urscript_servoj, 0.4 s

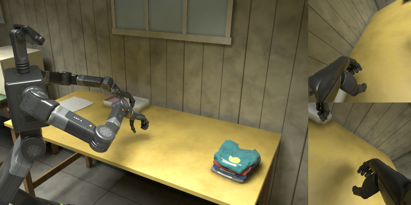R joints 55 30 -66 96 29 -67 48, 548 -80 91, 9 2 -100, 97 24 9, 43, tips 15 18 124, 21 75 125, 4 75 125, -13 76 122, -27 78 109. L joints 61 44 -70 89 41 -54 44, 595 222 101, 10 -1 -99, -99 13 -10, 42, tips 15 -19 124, 21 -75 126, 4 -76 126, -12 -76 122, -28 -77 109. Torso joints 336. Base. Camera -7 -1497 905, 39 83 -39, 90 -43 -2
servoj([0.9556, 0.5229, -1.1482, 1.6786, 0.5103, -1.1613, 0.8411]) # right
rq_move(142) # right
set_thumb([0.015, 0.018, 0.124]) # right
set_index([0.021, 0.075, 0.125]) # right
set_middle([0.004, 0.075, 0.125]) # right
set_ring([-0.013, 0.076, 0.122]) # right
set_little([-0.027, 0.078, 0.109]) # right
servoj([1.0712, 0.7745, -1.2209, 1.5569, 0.7213, -0.9433, 0.7607]) # left
rq_move(144) # left
set_thumb([0.015, -0.019, 0.124]) # left
set_index([0.021, -0.075, 0.126]) # left
set_middle([0.004, -0.076, 0.126]) # left
set_ring([-0.012, -0.076, 0.122]) # left
set_little([-0.028, -0.077, 0.109]) # left
set_torso([0.336])
set_base([0.000, 0.000, 0.0000])

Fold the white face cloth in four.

servoj([0.9885, 0.4349, -1.1491, 1.5410, 0.5125, -1.1548, 0.8246]) # right
rq_move(141) # right
set_index([0.021, 0.075, 0.126]) # right
set_middle([0.004, 0.076, 0.125]) # right
servoj([1.0917, 0.6706, -1.2493, 1.4898, 0.7453, -0.9371, 0.7058]) # left
set_little([-0.028, -0.078, 0.109]) # left
